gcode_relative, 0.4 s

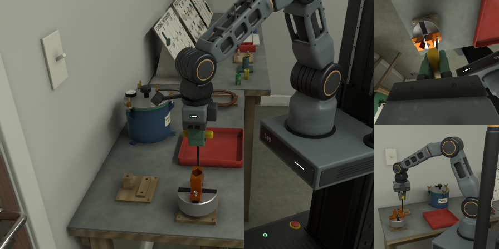R 490 109 201, 0 0 -100, -52 -86 0, 15. Base. Camera 783 845 679, -30 -82 -48, -93 36 -4

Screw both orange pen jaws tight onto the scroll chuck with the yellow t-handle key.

G91 G1 X-0.6 Y-0.2 Z-6.2 A0.0 B0.0 C3.0 S0.5
